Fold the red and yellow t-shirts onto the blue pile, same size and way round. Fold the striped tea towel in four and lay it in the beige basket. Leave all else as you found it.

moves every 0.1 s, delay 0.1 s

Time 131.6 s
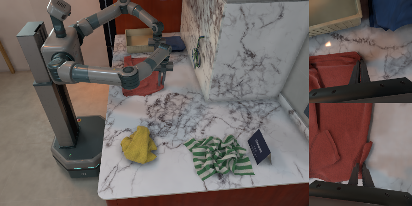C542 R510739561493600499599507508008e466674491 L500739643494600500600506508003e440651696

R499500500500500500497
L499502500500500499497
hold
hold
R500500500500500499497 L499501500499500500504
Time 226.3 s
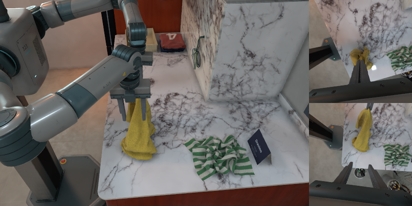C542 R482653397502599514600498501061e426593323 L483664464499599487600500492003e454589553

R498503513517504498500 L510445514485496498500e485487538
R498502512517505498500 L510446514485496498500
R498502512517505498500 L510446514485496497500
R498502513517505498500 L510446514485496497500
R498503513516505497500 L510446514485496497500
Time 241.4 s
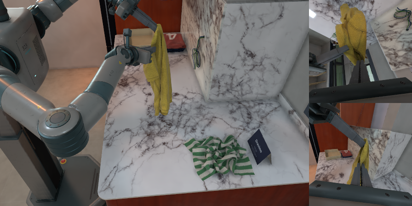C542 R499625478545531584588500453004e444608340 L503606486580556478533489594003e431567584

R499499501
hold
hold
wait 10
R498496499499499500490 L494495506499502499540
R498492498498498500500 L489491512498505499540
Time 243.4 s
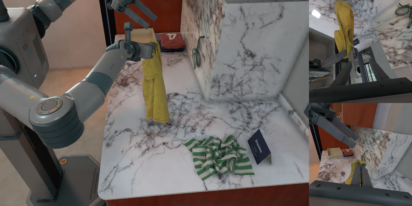C542 R498619476540536584591499457004e442592340 L496602496578552465545493589068e416573602

R497468499493494502500 L481506536495512497500
R496465499493493502500e500475510 L482514537495512497500
R495463500493492502500e503484511 L483520537495512497500
R494462500493492503500e505488512 L484524535495512497500
R493462500493492503500e507489515 L484527531495512497500
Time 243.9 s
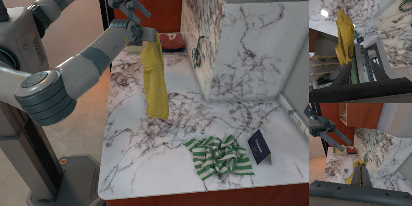C542 R498605476531546584594498467004e441580343 L488606512572546448560496580068e395590621

R494465499493492503500e507488516 L485529524496512497500
R495468499494493502500 L485530517496511497500
R495471499495494502500 L485531510496511498500
R496473499496495501500 L485532506496511498500
R496475499496495501500 L485534503496511498500
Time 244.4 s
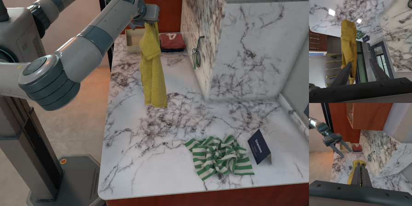C542 R496591476520555581597499477004e443574349 L482620521564539434573499569068e380601628

R497477500496495501500 L486537502496510497500
R496479500496495502500 L486540501496510497500
R497481501496496502500 L486541501496510497500
R497484500496496501500 L488536500497508498500
R497488500 L490528500498506498500
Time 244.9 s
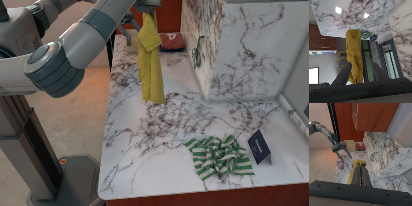C542 R495582477513560579599500484004e445570355 L476636522554533422582500557068e375610630

L493516498499504499500
R498496498
R498498498500499500500
hold
L499499499
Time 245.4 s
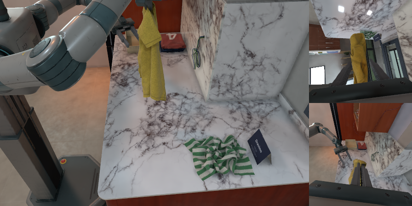C542 R495579477511562578599500486004e446569357 L474642522551531420585500553068e374613630

hold
hold
hold
R499499496 L499498497
L499498496
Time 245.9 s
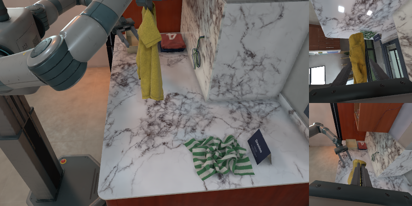C542 R495580477511562578599500486004e446569357 L474642522551531420585500553068e374613630

hold
hold
hold
hold
hold
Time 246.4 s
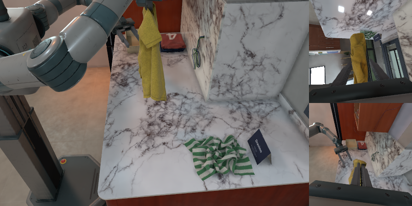C542 R495580477511562578599500486004e446569357 L475642522551531420585500553068e374613630

hold
R498499498
hold
hold
hold
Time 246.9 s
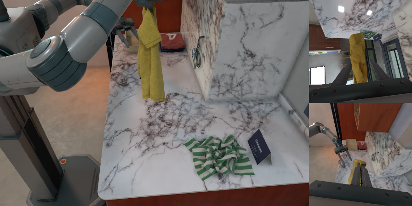C542 R495580477511562578599500486004e445569357 L474642522551531420585500553068e374613630

hold
hold
hold
hold
hold
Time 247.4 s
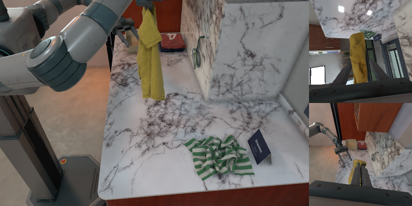C542 R495580477511562578599500486004e445569356 L474642522551531420585500553068e374613630

hold
hold
hold
hold
hold
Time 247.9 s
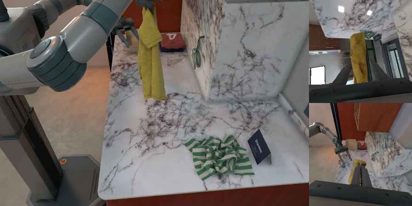C542 R495580477511562578599500486004e445569356 L474642522551531420585500553068e374613630

hold
hold
hold
hold
hold
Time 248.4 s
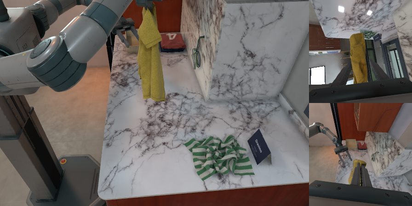C542 R495580477511562578599500486004e445569356 L474642522551531420585500553068e374613630

hold
hold
L504498497500503500500
L509496496500507500500
L516492494500513500500e531504492
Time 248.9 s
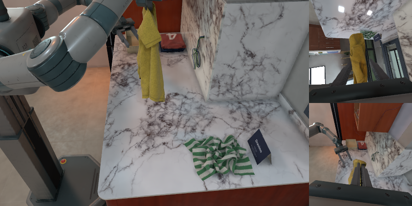C542 R495580476511562578599500486004e445569356 L475642521549531419585500552068e377614629

Re500497502 L521489492500517500500e540506489
L524487490500519499500
L524487489500520499500
L524486490500520499500
L524486490500520500500e555515472
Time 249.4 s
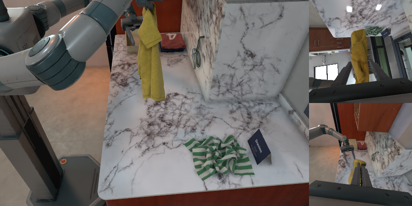C542 R495580477511562578599500486004e445568356 L485638518527531409596500528068e396617623

L524486490500519500500e558515467
L525487490500519500500e558518462
L525488490500519500500e561514456
L525488490500519500500e562511450
L524488490500520500500e561509443
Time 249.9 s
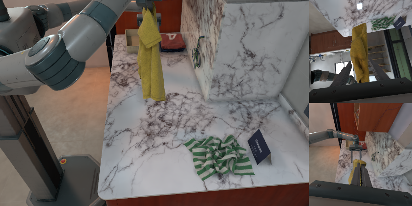C542 R495580477511562578599500486004e445568356 L496633515499531405600500499068e420623607

L523488490500519500500e560504438
L519490490500516500500
L515492492501512500500
L508494495501507500500
hold
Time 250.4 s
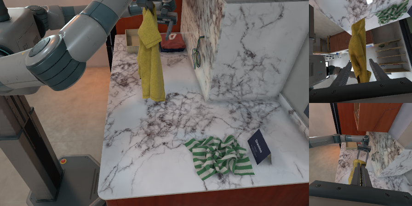C542 R495580476511562578599500486004e445568356 L506629512476530408597500474068e439622587

hold
hold
hold
hold
hold
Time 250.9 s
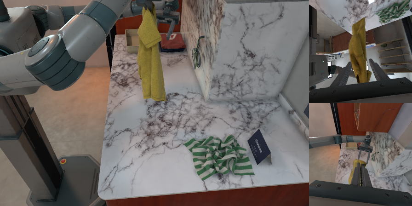C542 R495580476511562578599500486004e445568356 L506628512474531408596500473068e440621586

hold
hold
hold
hold
L498499499
hold
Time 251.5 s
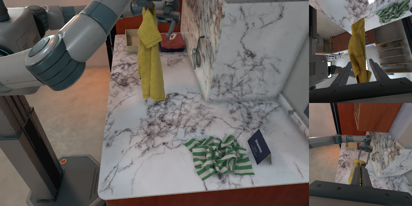C542 R495580476511562578599500486004e445568356 L506628512474531408596500473068e440621586

hold
L494501496500501500524
L490503491
L484506485
L481508481
L480510477
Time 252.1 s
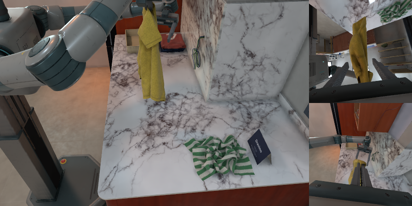C542 R495580476511562578599500486004e445568356 L503630507473531409596500472092e438624588

L481510476e494511505
L483510474e496510502
L484510473e498509500
L486510472e500509497
L488509472e501509495
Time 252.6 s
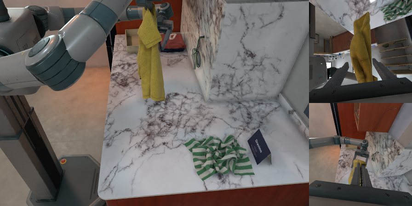C542 R495580476511562578599500486004e445568356 L496635496474531409596500472092e435628590

L491507475e503508493
L493505480e503507493
L496503487e503504494
hold
hold
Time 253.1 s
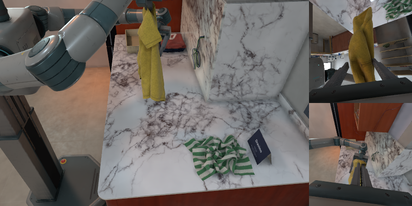C542 R495580476511562578599500486004e445568356 L494638489474531409596500472092e436630589

hold
L498499500500500499494
hold
hold
L499499500500500500494
hold
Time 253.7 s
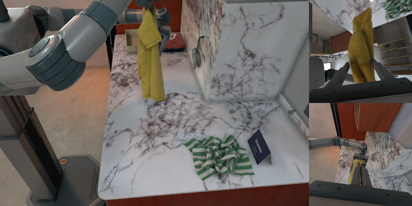C542 R495580476511562578599500486004e445568356 L494638489474531409596499472080e436630589

L498499499500500500494
L498499499
L498499499500500500494
hold
L499499500500500500494
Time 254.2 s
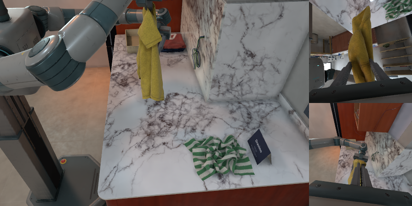C542 R495580476511562578599500486004e445568356 L494638489474531409596500472068e436630589

hold
L498499500500500500494
hold
L498498499500500500494
hold
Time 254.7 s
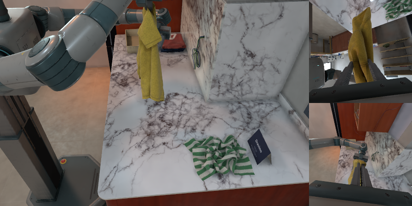C542 R495580476511562578599500486004e445568356 L494638489474531408596500472050e436631589

L499499499500500500494
hold
L499499500500500500494
L498499500
L498499500500500500494
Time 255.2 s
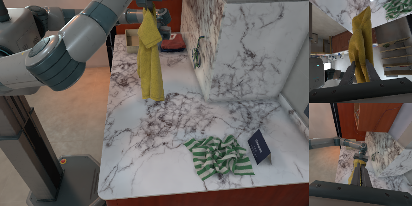C542 R495580476511562578599500486004e445568356 L494638489474531408596500472038e436631589

hold
L498499499500500500494
hold
L499499499500500500494
hold
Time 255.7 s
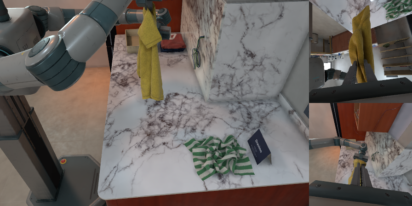C542 R495580476511562578599500486004e445568356 L494638489474530408596500472021e436631589

L499499500500500500494
hold
L498499500500500499495
hold
L498499499500500500497
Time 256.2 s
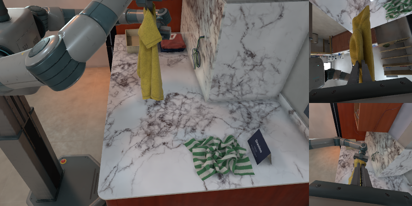C542 R495580476511562578599500486004e445568356 L494638489474531408596499472009e436631589

hold
L498499499500500500497
hold
hold
L499499500500500500504
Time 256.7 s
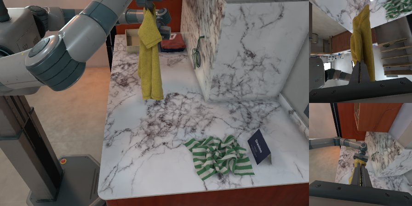C542 R495580476511562578599500486004e445568356 L494638489474530408596500472004e436631589

hold
hold
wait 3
R499499495498500500500 L499497503503498499490
R500500489496499499500 L500495507506497498500
R501502481493498499500 L501492512511495497500
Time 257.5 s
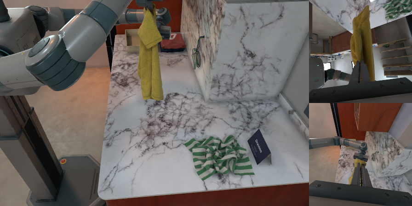C542 R495580475511563577599499486004e445568356 L494638490475533409596500474004e435629590

R502504475491498498500 L501489515514494496500
R503506472489497498500 L502487517517493496500
R503508472489497498500 L502485517518493495500e497463509
R504510473489497498500 L502483518518493495500e498461507
R504511473488497498500e499494503 L502482517517493495500e497461505
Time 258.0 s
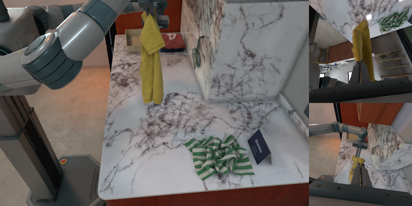C542 R497583464510573567599495491004e443566355 L495632497486555417599499483004e433616595

R504513474488497498500e499495503 L502480516517493496500
R504513475488497498500e500495504 L502478514517492496500
R504516477489497498500e501498504 L502477513518492496500
R504517478489497498500 L502476511518493495500
R504518480489497498500 L502474509518493495500
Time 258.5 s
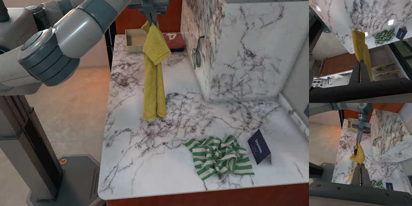C542 R500589454510583555600491496004e442565356 L497624503498574433600496493004e432599596

R503519481488497498500 L502473507517493495500
R504520484488497498500 L503472505517493495500
R503521486488497498500 L503472503517493496500
R503522488489497498500 L503471501518492496500
R503522489489497498500 L503471500517492496500
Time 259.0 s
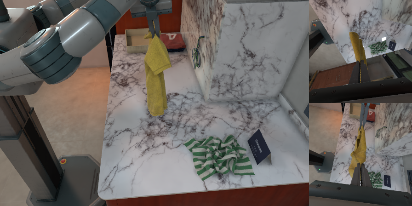C542 R502599447510591540599488503004e444565358 L498612506509589455600490502004e433583590

R502519491490497498500 L502474500515494496500e503465478
R501514493492498498500 L501479500511496496500
R500508497 L499487500507497498500
hold
hold
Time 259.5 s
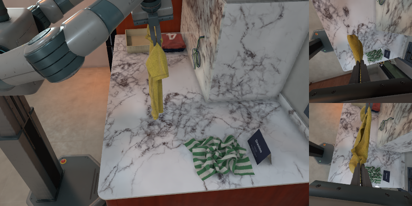C542 R503605445511594532599486507004e445565359 L499605505516594470599486507004e434572583

hold
hold
hold
hold
L498499500
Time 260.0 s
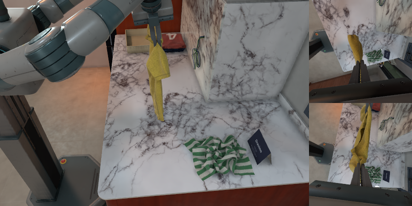C542 R503605445511594531599486507004e445565359 L499605505515594470599486507004e434572583

hold
R498499501
hold
hold
L498499500
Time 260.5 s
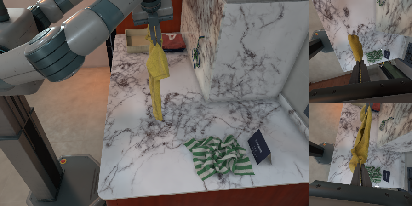C542 R503605445511594531599486506004e445565359 L499605506515594470599486507004e434572583

hold
hold
hold
B500501500
B500508500
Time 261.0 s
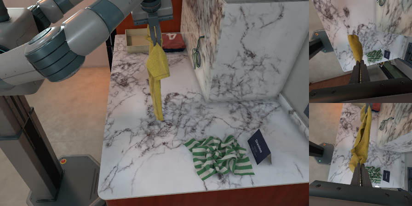C542 R503605445511594531599486507004e445565360 L499605506515594470599486507004e434572583

B501516500
B501517500
hold
B500503501
B500501500
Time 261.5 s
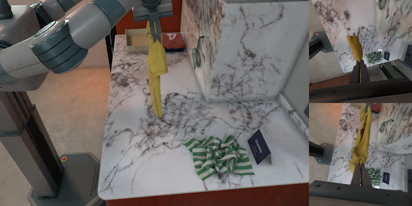C542 R503605454511595531599486507004e445564366 L499605514515594469599486507004e433573590

B500502499
B500503499
B500504500
B500506501
B501507501
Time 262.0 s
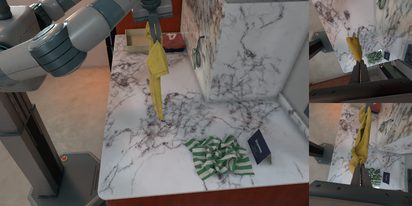C542 R503605452511594532599486507004e445565367 L499605513515594470599486507004e434572591

B501508500
B500508500
B500509500
B500509500
B501509500
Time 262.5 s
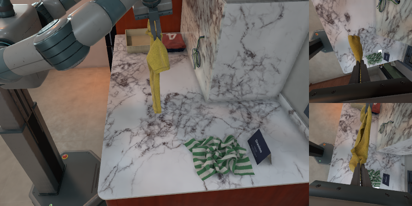C542 R503605457511594532599486507004e445565372 L499605518515594470599486507004e434572596

B501510500
B500511500
B500511501
B501510501
B501510500
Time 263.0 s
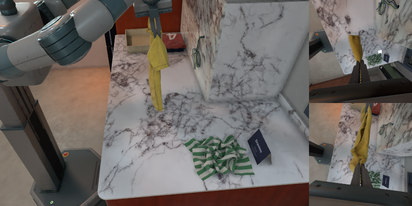C542 R503605464511594531599486507004e445565378 L499605524516594470599486507004e433572602

B500511500
B500511500
B500510500
B501509500
B501509500
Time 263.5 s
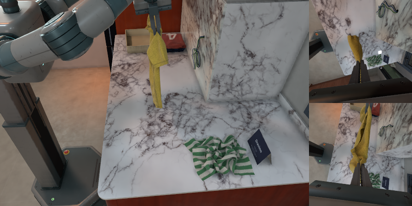C542 R503605469511594531599486507004e445565383 L499605530516594470599486507004e433572607

B500509500
R499499499 B500508500
B500507500
B500506501
B500505501
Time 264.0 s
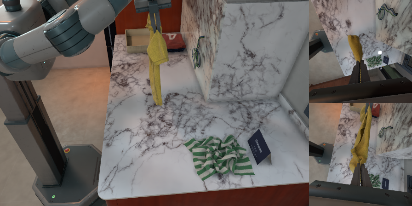C542 R503605473511594531599486507004e445565387 L499605534516594470599486507004e433572611

B501505500
hold
B500502500
hold
B500501500
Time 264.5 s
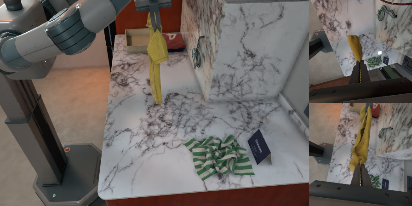C542 R503605475511594531599486507004e445565389 L499605536515594470599486507004e433572613

B500501500
B500502500
B500503500
B500504500
B500504500
